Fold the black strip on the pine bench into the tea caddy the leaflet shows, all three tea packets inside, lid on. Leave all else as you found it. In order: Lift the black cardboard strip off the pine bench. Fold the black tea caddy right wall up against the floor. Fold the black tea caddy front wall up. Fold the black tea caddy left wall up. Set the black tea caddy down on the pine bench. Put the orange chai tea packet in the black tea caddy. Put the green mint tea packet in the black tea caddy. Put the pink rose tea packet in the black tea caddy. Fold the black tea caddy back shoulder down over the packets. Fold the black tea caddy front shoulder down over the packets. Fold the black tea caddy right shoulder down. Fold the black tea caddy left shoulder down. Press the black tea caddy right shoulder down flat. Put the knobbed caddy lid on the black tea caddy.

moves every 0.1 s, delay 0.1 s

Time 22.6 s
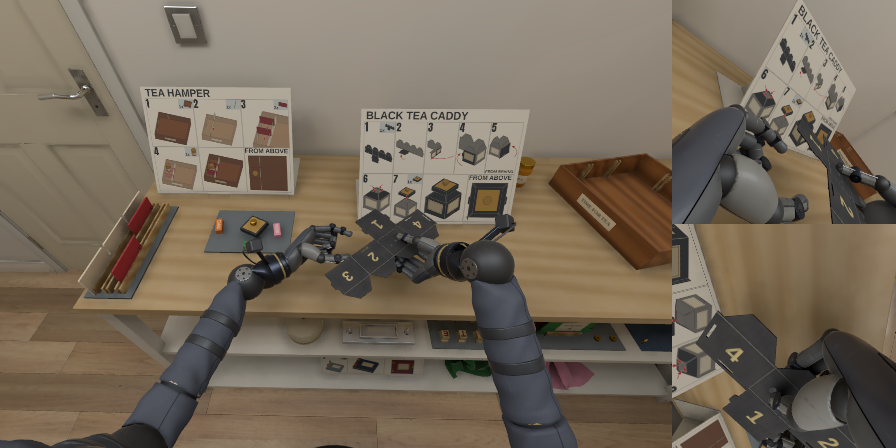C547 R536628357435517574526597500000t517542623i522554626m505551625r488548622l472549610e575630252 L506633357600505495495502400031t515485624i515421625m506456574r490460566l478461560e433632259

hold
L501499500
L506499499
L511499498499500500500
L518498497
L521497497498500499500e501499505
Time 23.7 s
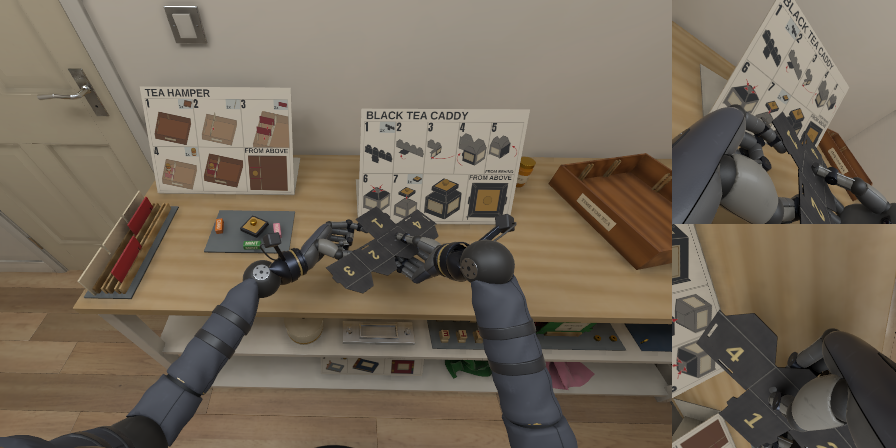C547 R536627357435517574525597500000t517542623i522554626m504551625r488547621l472549610e575630252 L516626355600504495495499400031t515485624i515421625m506456574r490460566l478461560e432631261

L509482496
L514485494
L516488493
L514492494i500501500
L510495497
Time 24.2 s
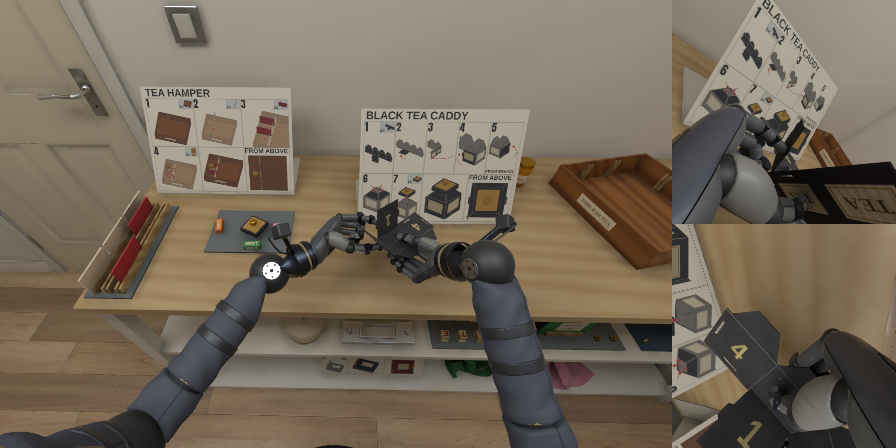C547 R536627357434517574525597500000t516543623i520554626m503550624r488545621l472549610e575630252 L522618352600504495495499400031t515485624i515421625m506456574r490460566l478461560e431630263

L506498498
hold
Rt498529484i499476488r500497498
L500500500
L500500501
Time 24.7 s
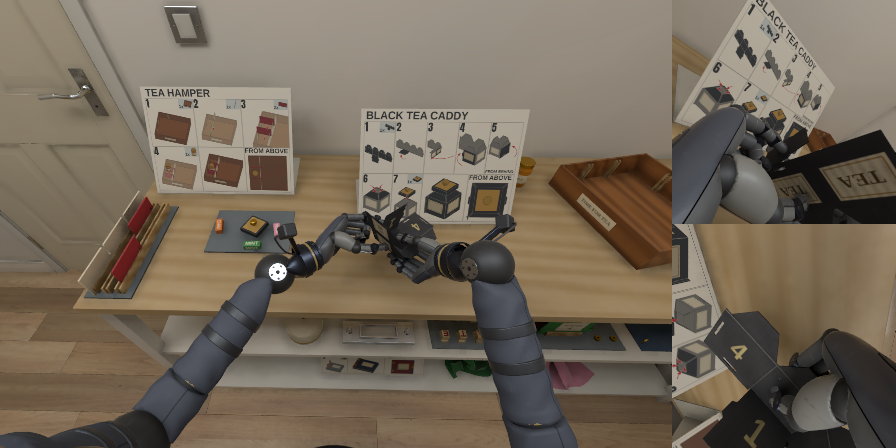C547 R536628357434517574525597500000t516543623i520554626m503550624r488545621l472549610e575630252 L524617352600504495495499400031t515485624i515422625m506456574r490460566l478461560e433631263

L503501504
L506501507
L509502509t500500501
L510503509
L507502506499503500500
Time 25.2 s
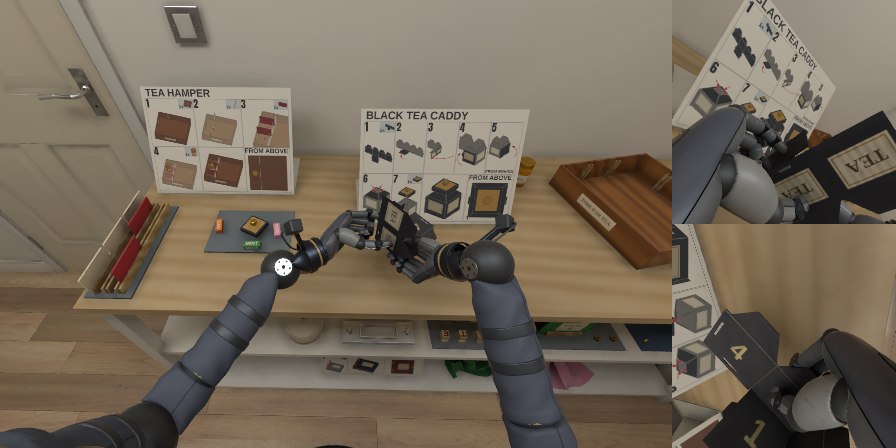C547 R536628357435517574525597500000t516543623i520554626m503550624r488546620l472549610e575630252 L527618355600504495495499400031t515485625i515422625m506456574r490460566l478461560e435630266

L504501503499505500500
Rt498529485i499475487r501498499 L503501502499506500500t499498500i500501500
L503501501499507500500t499493499i500506500m500500499r500500499l501500499
L503501501499507500500t499491498i500507499m500500497r500500497l501500497
L503501501499505500500t500492499i501508499
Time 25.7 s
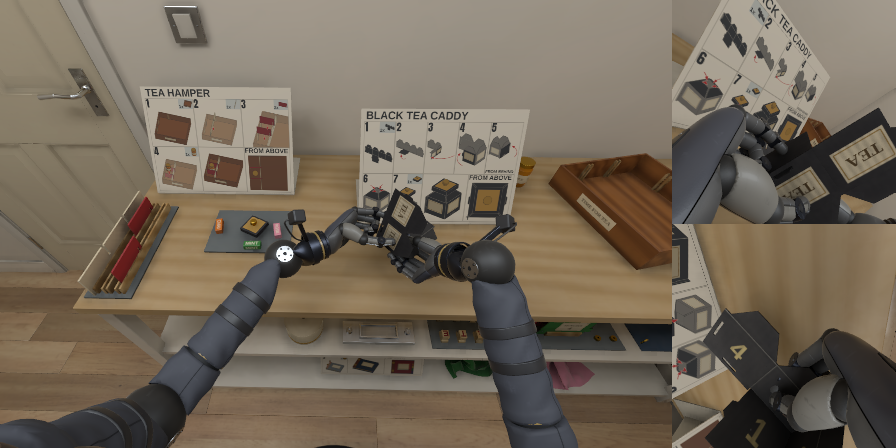C547 R536628357435517574525597500000t516543623i521555626m503550624r488546621l472549610e576630252 L529618356599503484485498401031t515485625i515424625m506456573r490460566l479461560e436629271

L503501502i501508499m500500497r500500497l500500497
L504501502500499500500t500494500i500506500m500500497r500500497l500500498
Rt497529485r500498499 L504501502501497500500t500495500i500503500m500500497r500500497l500500498
L504501501501497500500t499496500i500501500r500499498l500499498
L503501501500498500500m500501500r500499500l500499500e499500501
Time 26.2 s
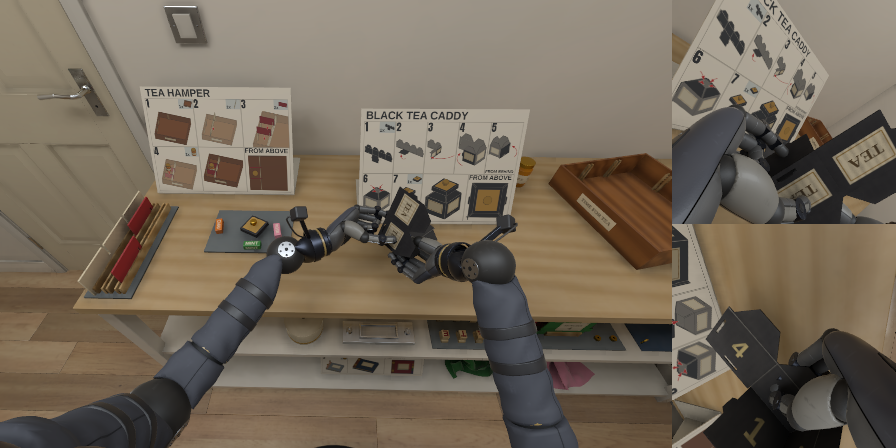C547 R536628357435517574525597500000t517543623i521555626m503550624r488545620l472549610e576630252 L529619358599503484484498401030t516487625i515427625m506456569r490460561l479461556e438628273

Lt498496499i500499500m500500502l500500501
Rt495528485i498473486 L502500500r500500502
Lm500500502l501501502
L502501499500500501500t498497500l500500501
L501501499495500503500t499499500m500500499r500500499
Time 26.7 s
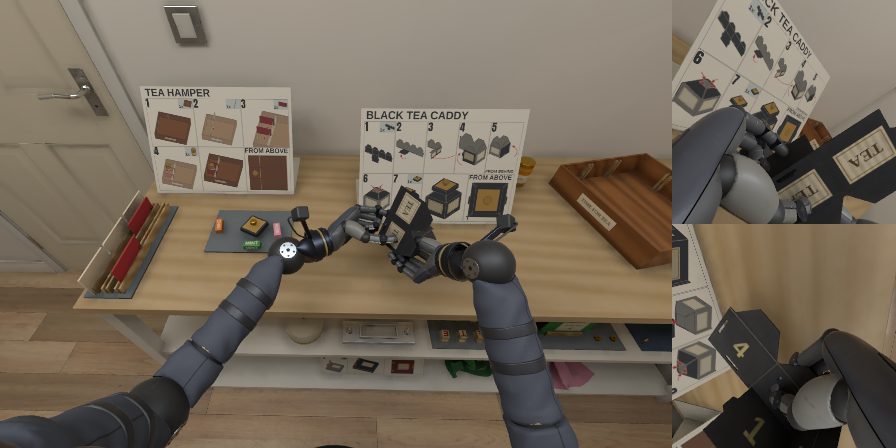C547 R536628357435517574525597500000t517544623i520556626m503550624r488545620l472549610e576630252 L530618358599503485485497401032t517488624i515426625m506456570r490459562l479461557e437628274

L500502499490501506500t500501500l500500499
L499502499484503509500t500502500i500498500l500500499
L498503499478503511500t501503500i500497500
L498503499475503513500t501504500i500496500
L498504499474504513500t500512500i500485500m500500502r500500502l500500502
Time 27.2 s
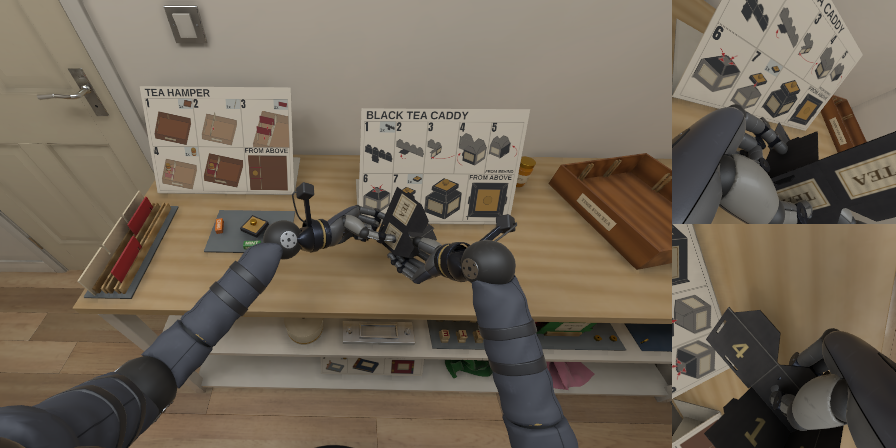C547 R536628357435517574525597500000t516544623i520555626m503550624r488546621l472549610e576630252 L529620358597512479484468407037t516491624i515421625m506456569r490459561l478460556e432624280

L498504499475504513500t499519499i500475499m500500504
L497503500475504513500t499518498i501469494
L496502501475504513500i501479494m500500503r500500502l501500501
Rt495528484 L497501501476505513500i500497499l501500501
L499497502480504511500t499501500i499503501r500500502
